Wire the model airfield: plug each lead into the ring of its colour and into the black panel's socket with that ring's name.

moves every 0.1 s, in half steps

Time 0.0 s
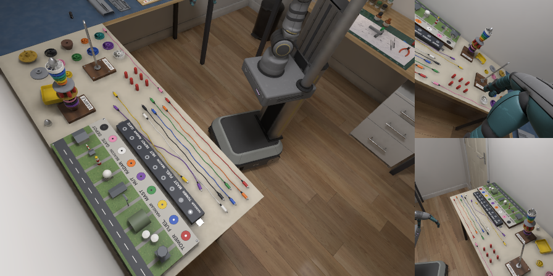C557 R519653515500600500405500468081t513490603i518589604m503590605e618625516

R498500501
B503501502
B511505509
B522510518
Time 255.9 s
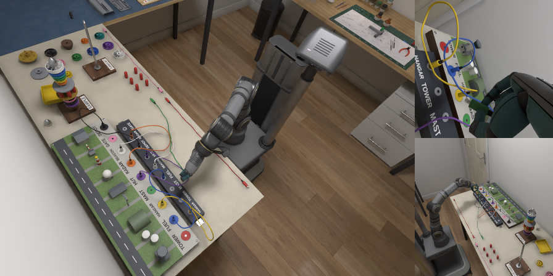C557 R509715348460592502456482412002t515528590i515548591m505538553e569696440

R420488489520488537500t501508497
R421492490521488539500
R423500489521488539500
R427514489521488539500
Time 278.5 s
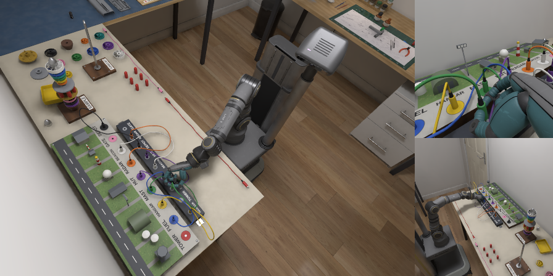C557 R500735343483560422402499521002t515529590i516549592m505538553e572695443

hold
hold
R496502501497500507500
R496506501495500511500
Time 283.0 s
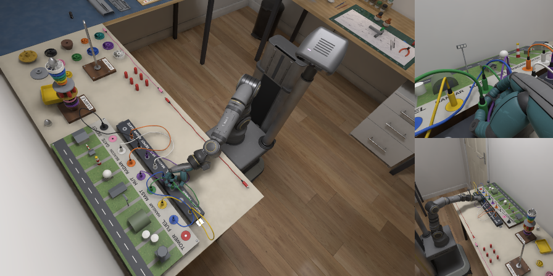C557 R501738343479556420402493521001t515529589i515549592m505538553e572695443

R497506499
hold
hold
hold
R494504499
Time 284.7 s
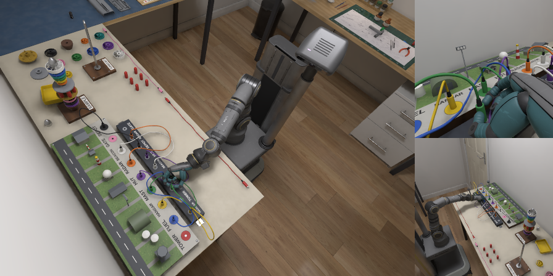C557 R500737343479556420402493521004t515527591i515552591m505537562e572695443

Ri500495500
Rt500501500
Rt500499499i500498499
Rt500504498i501495498m500500498
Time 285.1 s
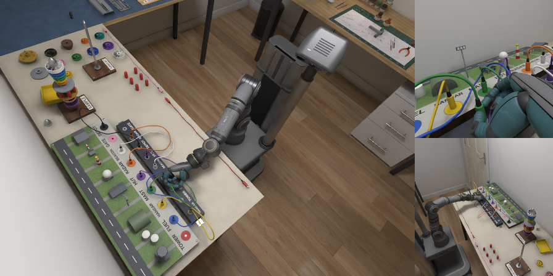C557 R500737343479556420402493521003t515527591i515549592m505537562e572695443

Rt501507496i502492496m500500497
hold
Rt501508497m500500497
hold
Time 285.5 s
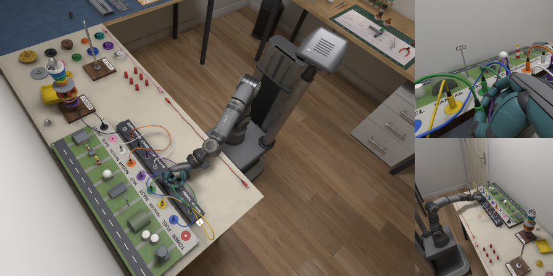C557 R500737343479556420402493521002t515527591i517547592m505537559e572695443

Rm500500497
Ri500493496
hold
Rm500500498
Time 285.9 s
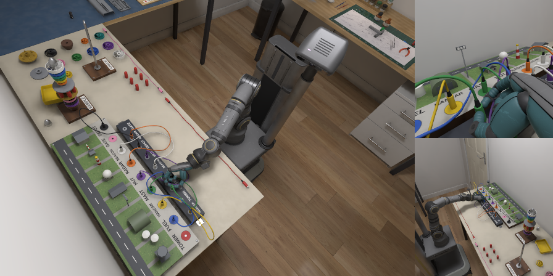C557 R500737343479556420402493521002t515527591i515547592m505537556e572695443

hold
hold
Rm500500498
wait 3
R501502502t501513493i502489493m500501500
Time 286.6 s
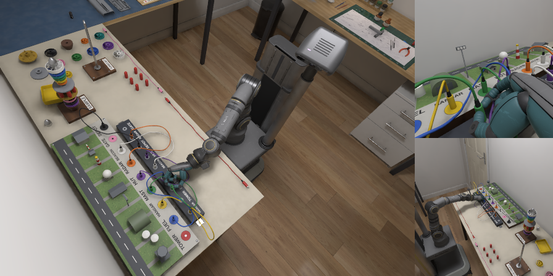C557 R500737343479556420402493521002t515527591i515547592m505537553e572695443

R502504503t502519489i504484489
R502508506i503483489
R499510506
R493514504t502520488i503483488
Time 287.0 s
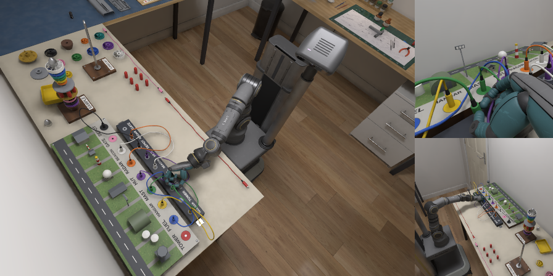C557 R500738344479556420402493521000t515532589i517542590m505538553e573695444

R490514499
R495510496t502515492i503488492
R501508494t502511495i502491495m500500499
R507506496t502511494i502490494
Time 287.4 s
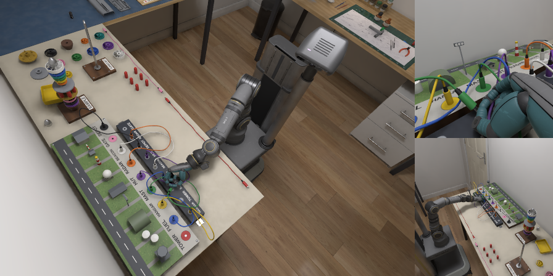C557 R500740344479556420402493521000t515534589i516542590m505538553e572695443

R506506498t501512494
R502504503t502513493i503488493
R498504504t502515491i503486491
R495502503t503516489i504485489
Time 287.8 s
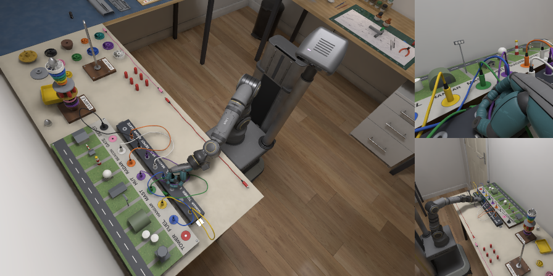C557 R501741344479556420402493521000t515534590i516541591m505538552e572695443

Rt503517489i504485488
hold
R500494500
R500476500
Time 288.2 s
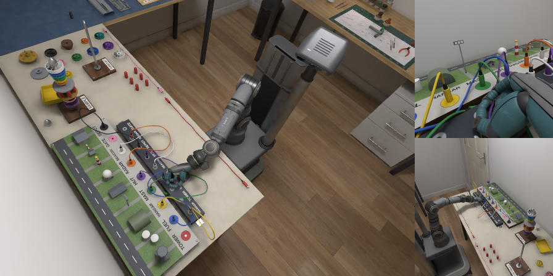C557 R500740344479556420402493521000t515534590i516541591m505538552e572695443

R500454500m500500501
R506430501502504499500t502512493i502491493m500500502
R516414502503512498500t500503498i500500498m500498505
R534404501507520493500t500494500i499510500m500500506
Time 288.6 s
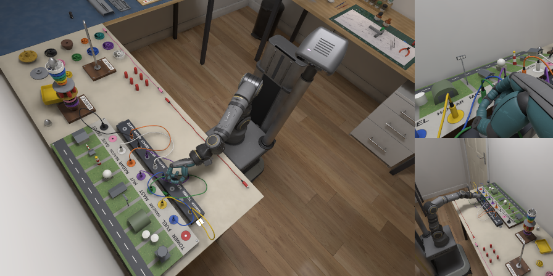C557 R502728344476557422403494525000t515534590i516543591m505537556e574695445

R554410502510528491500t500498500i499505501m500500505
R572432502513534487500t500493501i499509501m500500503
R583464505513536487500t500496501i499504501m500500502
R591498506513538487500t500493500i499506500m500500502
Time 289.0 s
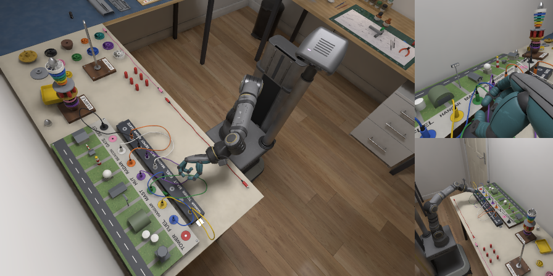C557 R514718345466565432410498543004t515528591i515552592m506537560e575695443

R594520507514538488500t500497500i500502500
R590532505512536489500t500496500i500503500m500500502
R580534504512532492500i500502500
R565532504510526493500
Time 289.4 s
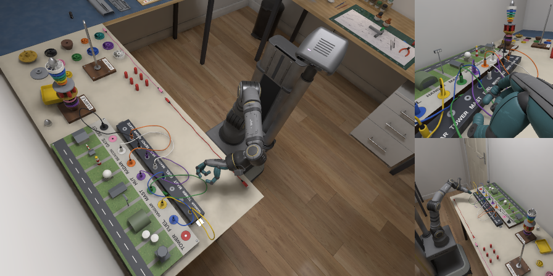C557 R530723346458572445421500561010t515524591i515555592m506537562e572697437

R550526503508520494500
R528514503
hold
R501500502
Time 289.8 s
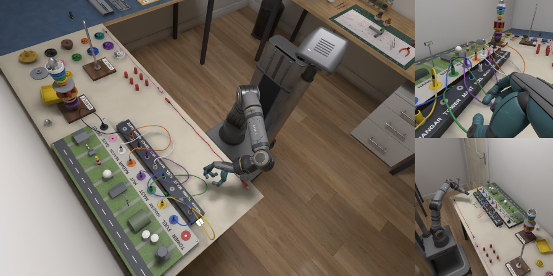C557 R535725347455574450425499566010t515523591i515555592m506537562e571698432

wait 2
R493508493501508497500
R488516486501516497500
R483526478502522496500
R483530475501526497500
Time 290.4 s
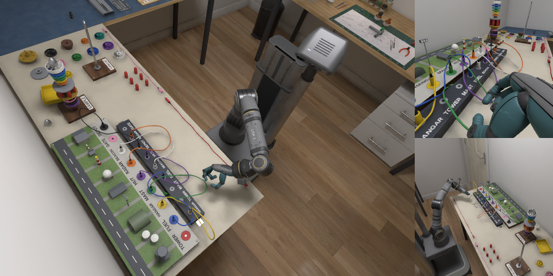C557 R533728345453575454430500571010t515523591i515555592m506537562e568700427

R482534473502528496500
R480534475502528499500
R479534476502524499500
R478532478502518499500
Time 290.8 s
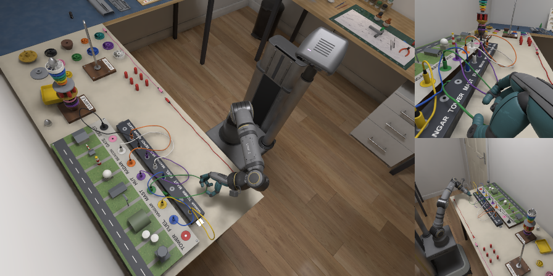C557 R531733341448576462441500581010t515523591i515555592m506537562e565707415

R479530483
R482524488
R488514493
hold
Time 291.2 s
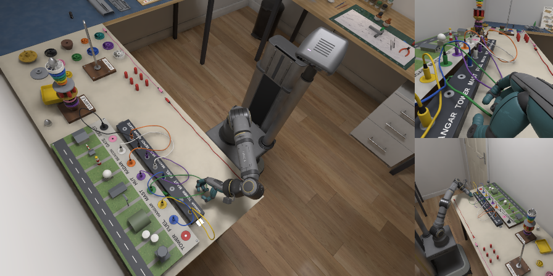C557 R527739338446577466446500584010t515523591i515555592m506537562e564710411

hold
hold
Rt500505500i500495500
hold
R498500501500502500500i500495500
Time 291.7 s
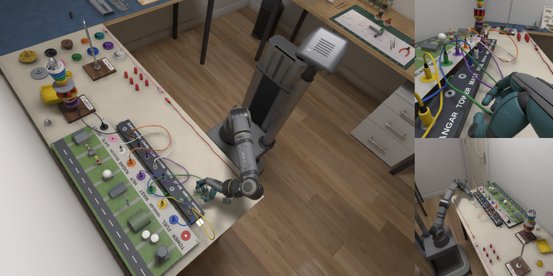C557 R527739338446577465446500584005t515526591i515552592m506537562e564710411

Ri501495500
Rt500501500i501495500
Rt500501500i501495500
Rt500503500i500495500
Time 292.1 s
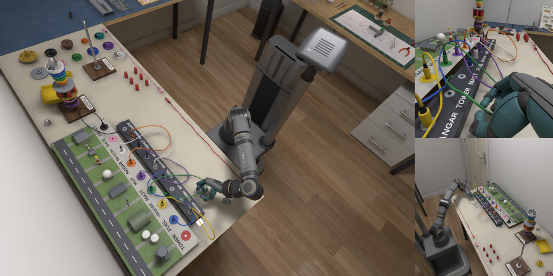C557 R527739338446577466447500585000t515529591i516546592m506537562e564711410

Rt500504500
Rt500504500i501495499
Rt500505499i501495498
Rt500505499i501495498
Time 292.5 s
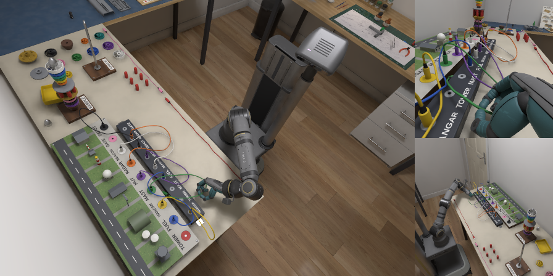C557 R527739338446577466447500585000t515531591i516543593m506537562e564711410

Rt500503498i500497498
Rt501506497i501494496m500500498
Rt501509495i502491494m500500497
Rt501509495i502491494
Rm500500497
hold
Rm500500497
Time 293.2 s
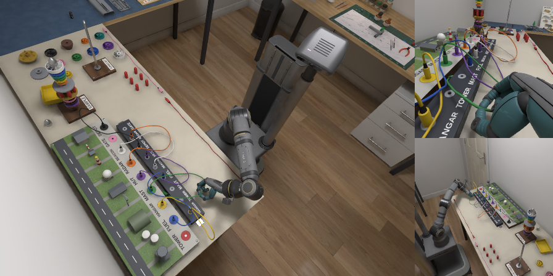C557 R527739338446577466447500585000t515532591i516543592m506537557e564711410

hold
Rm500500497
hold
Rm500500498
Rm500500498
Rm500501498
R499498503
hold
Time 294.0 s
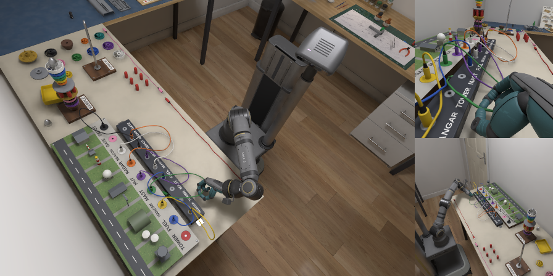C557 R527739338446577466447500585000t515532591i516543592m506538553e564711410

hold
R500498500
hold
hold
R498486504498496501500
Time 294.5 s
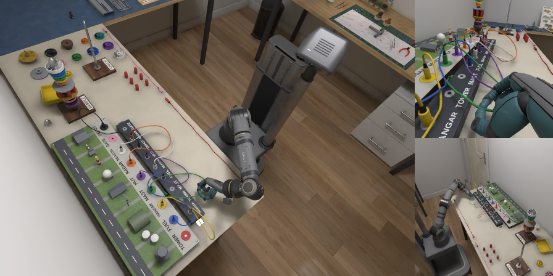C557 R527739338446577466447500585000t515532591i516543592m506538553e564711410

R497472507497494502500
R497456509497490502500
R498448511498490504500
R499440513496488505500
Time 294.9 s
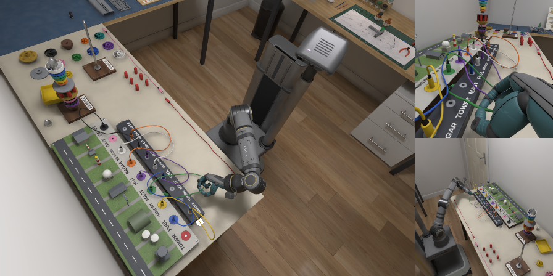C557 R527731339446575462442500582000t515532591i516543592m506538553e565708414

R498436516494484506500
R502432521494480506500
R503430527493474507500
R506434534491470508500
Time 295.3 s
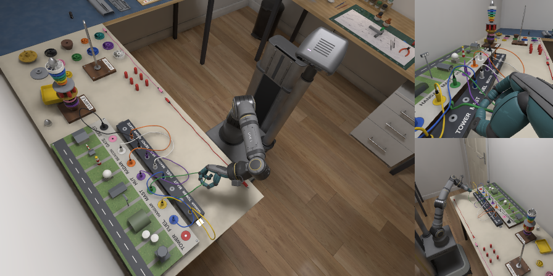C557 R527719342449571452432501573000t515532591i516543592m506538553e567703422

R508436540490466507500
R510442544490464507500
R510448544490464507500
R510456539490466507500
